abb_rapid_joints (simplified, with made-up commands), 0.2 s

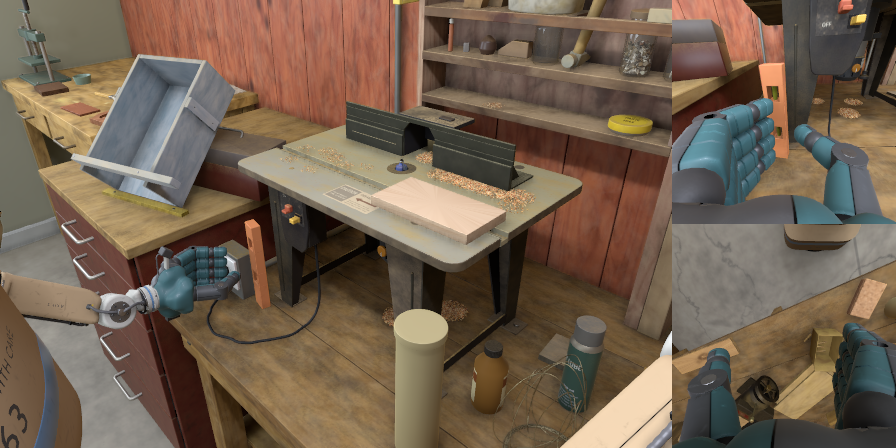R joints 58 16 60 19 -116 -81, 664 -241 309, 0 0 -100, 0 100 0, 156, tips 0 -96 181, 43 93 184, 14 93 184, -14 93 184, -43 93 184. L joints -36 44 90 -104 -30 -116, 338 668 162, 89 43 -14, 42 -90 -5, 28, tips 0 29 180, 43 -25 184, 14 -25 184, -14 -25 184, -43 -25 184. Torso joints 564. Camera 306 -434 869, 24 84 -48, 95 -30 -5
T_ROB_R: MoveAbsJ [57.9,16.4,60.0,18.7,-115.8,-80.8], v10, fine, tool0;
T_ROB_R: g_MoveTo 156.4;
T_ROB_R: Set_thumb [0.0,-95.8,180.6];
T_ROB_R: Set_index [42.7,92.9,183.7];
T_ROB_R: Set_middle [14.2,92.9,183.7];
T_ROB_R: Set_ring [-14.2,92.9,183.7];
T_ROB_R: Set_little [-42.7,92.9,183.7];
T_ROB_L: MoveAbsJ [-35.7,44.4,89.9,-104.0,-29.6,-115.5], v10, fine, tool0;
T_ROB_L: g_MoveTo 28.4;
T_ROB_L: Set_thumb [0.0,29.0,180.5];
T_ROB_L: Set_index [42.7,-25.2,183.5];
T_ROB_L: Set_middle [14.2,-25.2,183.5];
T_ROB_L: Set_ring [-14.2,-25.2,183.5];
T_ROB_L: Set_little [-42.7,-25.2,183.5];
Set_torso [563.7];

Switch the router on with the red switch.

T_ROB_R: MoveAbsJ [57.8,16.4,60.2,18.7,-115.9,-80.8], v10, fine, tool0;
T_ROB_L: MoveAbsJ [-35.8,45.6,97.7,-93.1,-27.0,-127.5], v300, fine, tool0;
T_ROB_L: g_MoveTo 22.0;
T_ROB_L: Set_thumb [0.0,24.0,180.5];
T_ROB_L: Set_index [42.7,-20.8,183.5];
T_ROB_L: Set_middle [14.2,-31.8,183.5];
T_ROB_L: Set_ring [-14.2,-20.7,183.5];
T_ROB_L: Set_little [-42.7,-20.7,183.5];
